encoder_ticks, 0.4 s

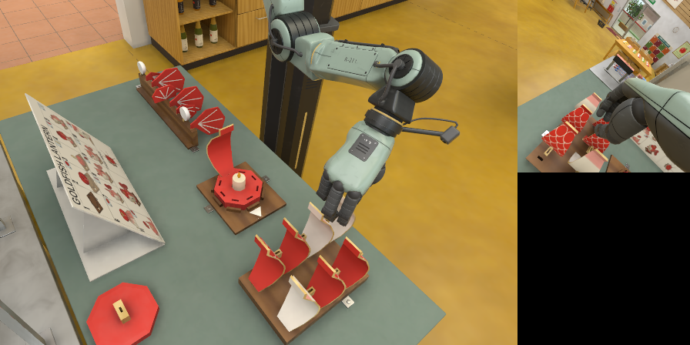R joints -98 35 76 -37 -97 63, 107 659 1051, 2 0 -100, 91 42 2, 15, tips 19 39 149, 30 73 150, 8 73 150, -13 48 80. Torso joints 787. Base. Camera 440 966 1584, -29 -62 -73, -93 37 6
934,2446,2916,1629,943,2769,15,19,39,149,30,73,150,8,73,150,-13,48,80,787,0,0,2048

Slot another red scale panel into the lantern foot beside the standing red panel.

896,2530,2681,1591,985,2978,15,19,39,148,30,73,150,8,73,150,-13,48,80,787,0,0,2048
